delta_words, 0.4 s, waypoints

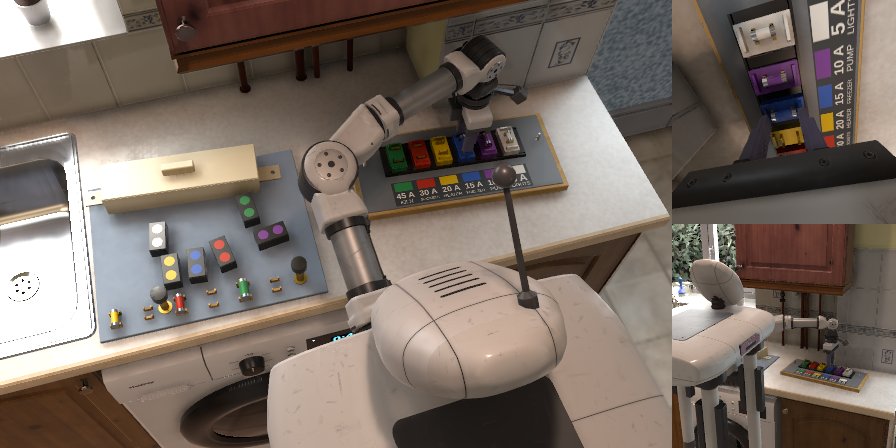R 250 1180 905, 1 100 -1, 17 -1 -98, 38. Base. Camera 1252, -1 86 51, 100 1 0

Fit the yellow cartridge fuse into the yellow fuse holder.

R left 54 up 29 near 30 tipaway 0 B500500500
